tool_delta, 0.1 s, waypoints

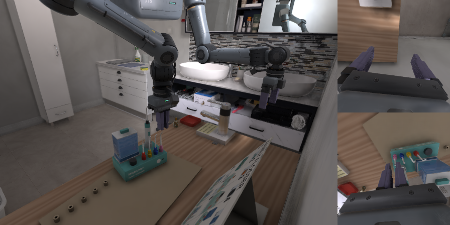R -21 337 632, 1 100 0, -78 0 -62, 12. L 451 307 795, 0 100 0, 76 0 65, 94. Base. Camera 1320, 0 41 91, 100 0 0

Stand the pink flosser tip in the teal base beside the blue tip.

R520490480500500499540 L500500500
